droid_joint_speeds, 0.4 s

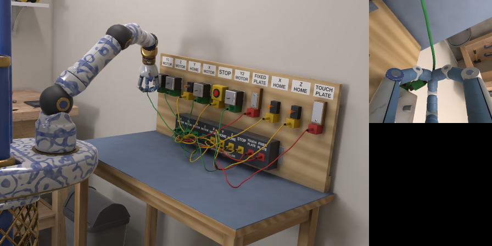R joints 1 44 40 65 -22 60 -86, 652 252 218, 24 26 -93, -49 86 12, 0, tips 0 -5 134, 8 5 131, -5 7 134. Torso joints 577. Base. Camera -685 -1463 582, 66 72 -23, 74 -66 7

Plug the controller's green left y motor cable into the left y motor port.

[-0.47, 0.13, -0.31, -0.41, -0.33, 0.57, 0.27, 1.00, 0.000, 0.003, -0.002, -0.002, -0.001, -0.003, 0.000, -0.001, 0.000, 0.000, 0.000, 0.000, 0.000]
